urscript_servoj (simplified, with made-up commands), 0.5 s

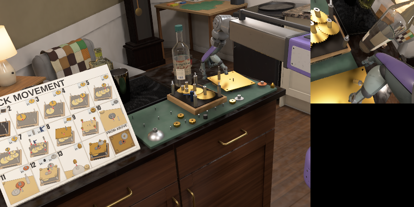R joints -9 91 288 11 -76 -40, 831 159 51, -20 -25 -95, 65 69 -32, 91, tips 15 -6 122, 24 100 120, 7 101 123, -8 32 79, -18 32 70. Torso joints 710. Base. Camera -411 626 599, 88 -13 -45, -21 -97 -12
servoj([-0.1570, 1.5939, 0.288, 0.1878, -1.3281, -0.6955])
rq_move(5)
set_thumb([0.015, -0.006, 0.122])
set_index([0.024, 0.100, 0.120])
set_middle([0.007, 0.101, 0.123])
set_ring([-0.008, 0.032, 0.079])
set_little([-0.018, 0.032, 0.070])
set_torso([0.710])
set_base([0.000, 0.000, 0.0000])

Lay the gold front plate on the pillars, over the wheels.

servoj([-0.1554, 1.5845, 0.288, 0.1910, -1.3173, -0.6928])
set_ring([-0.009, 0.032, 0.078])
set_little([-0.018, 0.033, 0.071])
